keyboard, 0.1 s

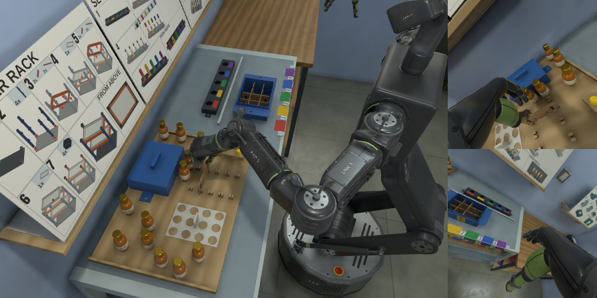R 461 610 1261, 0 100 0, -88 0 48, 96, tips 15 -12 123, 21 106 124, 4 106 125, -13 107 122, -28 104 102. L -67 828 681, -9 100 4, 97 10 -24, 14, tips 15 -32 124, 24 -61 125, 6 -62 126, -10 -40 66, -22 -39 60. Base. Camera 1778, 0 75 66, 100 0 0

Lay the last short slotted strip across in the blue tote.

-
